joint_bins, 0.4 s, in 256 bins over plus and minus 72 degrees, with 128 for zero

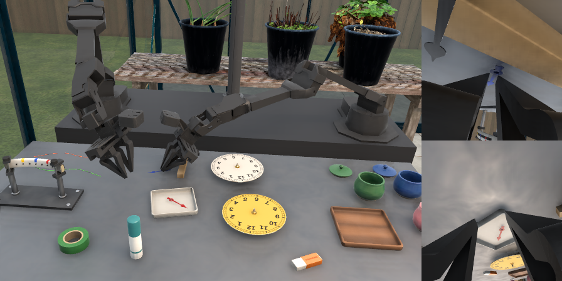R joints 16 24 93 30 54 -78, 505 -255 891, 9 45 -89, -98 21 1, 28. L joints 62 65 35 11 37 -16, 386 -188 835, 23 -66 -71, 95 31 1, 8. Camera 1266 -6 1387, -89 -5 -46, -7 100 3

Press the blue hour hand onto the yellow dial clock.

128 128 128 128 128 128 110 128 128 128 128 129 128 41
